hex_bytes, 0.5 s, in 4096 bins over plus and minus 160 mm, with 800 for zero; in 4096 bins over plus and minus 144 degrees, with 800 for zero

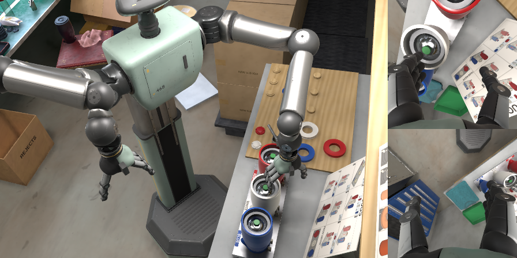R -313 932 607, -1 100 1, 78 0 62, 126, tips 0 -75 145, 23 74 147, 0 74 147, -23 74 147. L 182 1254 778, 0 100 0, 99 0 14, 112, tips 0 66 145, 23 -64 147, 0 -64 147, -23 -64 146. Base. Camera 2300, -10 76 64, 99 12 0

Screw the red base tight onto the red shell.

8028077FE800800800000800800800800800800800800800800800800C99D238218017FD71A1BC800800800800800800800800800800800800800800800
